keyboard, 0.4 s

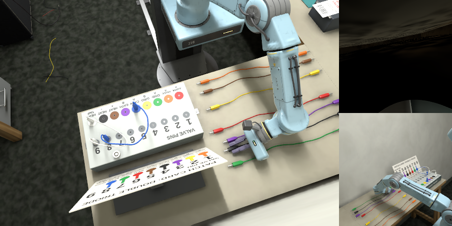R 168 767 223, -82 50 -26, 30 0 -95, 13. Camera 780, -6 91 42, 100 7 0

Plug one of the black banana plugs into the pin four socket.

> a11 r65 w14 i4 e6 l11 x13
